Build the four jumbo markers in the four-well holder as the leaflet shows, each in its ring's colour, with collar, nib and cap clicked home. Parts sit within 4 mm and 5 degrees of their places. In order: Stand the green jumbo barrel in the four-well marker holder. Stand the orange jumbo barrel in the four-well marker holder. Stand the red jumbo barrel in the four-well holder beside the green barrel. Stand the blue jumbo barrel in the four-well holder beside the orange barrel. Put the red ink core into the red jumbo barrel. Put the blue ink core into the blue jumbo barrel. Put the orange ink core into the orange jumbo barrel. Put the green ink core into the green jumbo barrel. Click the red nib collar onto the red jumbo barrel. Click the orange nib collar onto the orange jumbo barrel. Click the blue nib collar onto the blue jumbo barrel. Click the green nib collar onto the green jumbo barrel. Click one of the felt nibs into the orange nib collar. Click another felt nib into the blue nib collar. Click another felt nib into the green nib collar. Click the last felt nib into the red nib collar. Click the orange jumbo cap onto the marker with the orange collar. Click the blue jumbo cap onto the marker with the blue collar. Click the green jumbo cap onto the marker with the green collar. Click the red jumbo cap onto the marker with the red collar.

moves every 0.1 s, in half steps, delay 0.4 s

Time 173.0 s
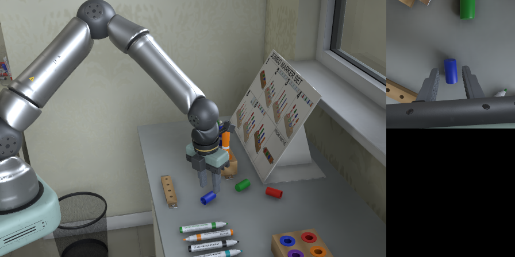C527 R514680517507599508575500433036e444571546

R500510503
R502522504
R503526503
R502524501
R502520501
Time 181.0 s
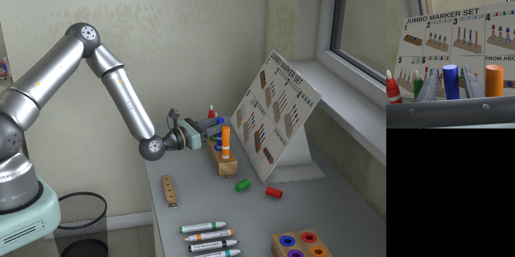C527 R525656570589489545545500411036e426592574

R469486449480494528500
R471492431473492537500
R480502423470490540500
R493512413470488540500
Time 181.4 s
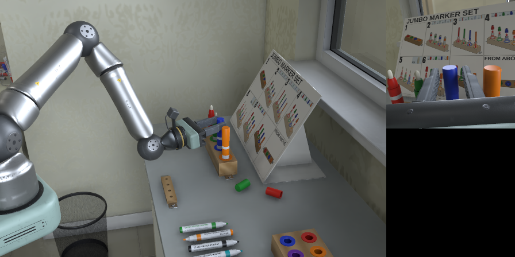C527 R524655569588491546546500411036e425590574

R504524411470486540500
R519536413469486542500
R529548416469486545500
R540566422468484546500
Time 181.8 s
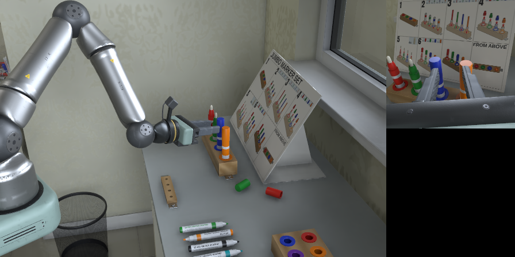C527 R518654555584522550552496414036e423573564

R547580435467482548500
R544580458473486537500e572564491
R536568478483490525500e554564503
R521544493492494514500e532540502
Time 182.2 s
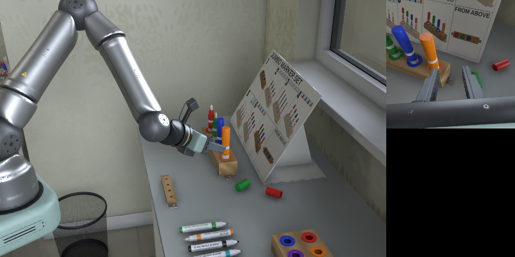C527 R521661535566557548561496421036e433567552

R510522500
hold
hold
hold
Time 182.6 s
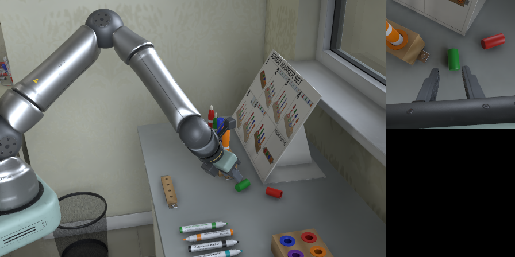C527 R531678525541582541570500429036e449579548

hold
hold
R505512507
R511522512498502499500
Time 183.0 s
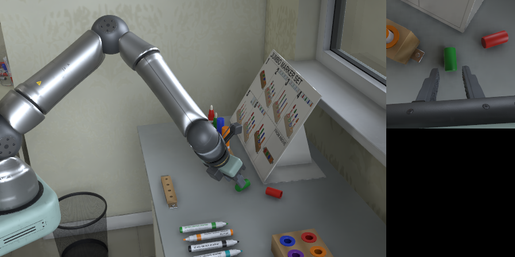C527 R532681525539583540571500429036e451581548

R513526513
R511524512
R510520510
R507516508
R505508504
